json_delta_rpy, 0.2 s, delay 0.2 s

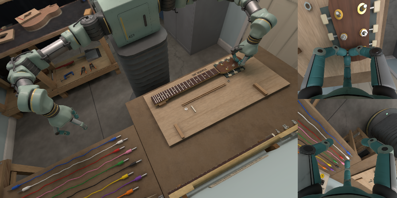R 420 -483 165, 0 0 -100, -36 93 0, 80, tips 0 -48 147, 42 24 147, -42 24 147. L 431 476 51, -3 -8 -100, -95 -32 6, 7, tips 0 12 133, 10 -5 133, -11 -6 132. Base. Camera 825 -177 739, -53 9 -84, 41 90 -16

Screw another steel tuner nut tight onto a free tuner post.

{"left": {"position": {"x": 0.2, "y": 0.2, "z": 3.8}, "rotation": {"roll": 0.8, "pitch": 1.3, "yaw": 17.2}, "grip": 0.06, "thumb": {"thumb_x": 0.0, "thumb_y": 5.0, "thumb_z": 2.5}, "index": {"index_x": 6.0, "index_y": -2.5, "index_z": 3.0}, "middle": {"middle_x": -5.5, "middle_y": -4.0, "middle_z": 3.0}}}
